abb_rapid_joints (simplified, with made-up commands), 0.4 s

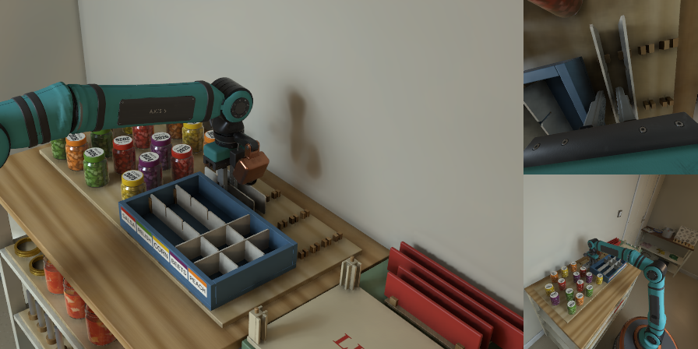R joints -14 19 82 0 78 87, 823 195 54, 0 0 -100, 95 31 0, 20. Camera 371 -1114 946, 32 79 -53, 93 -36 3
MoveAbsJ [-14.4,19.1,82.4,-0.2,78.4,86.5], v10, fine, tool0;
g_MoveTo 19.8;

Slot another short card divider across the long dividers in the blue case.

MoveAbsJ [-14.4,19.2,82.3,-0.2,78.5,86.5], v10, fine, tool0;
g_MoveTo 0.0;
